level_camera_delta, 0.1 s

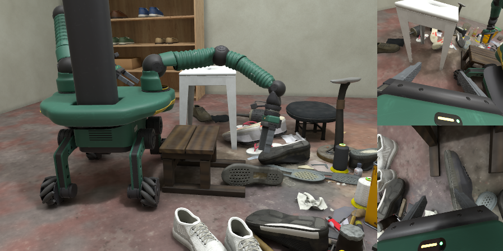R 307 503 1222, -22 94 -24, -2 25 97, 82. L -328 296 1799, 81 58 -6, -9 1 -100, 110. Base. Camera 687, -1 30 95, 100 3 0

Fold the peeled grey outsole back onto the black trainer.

R505484500500500500500 L500500500500500500500 B500500500
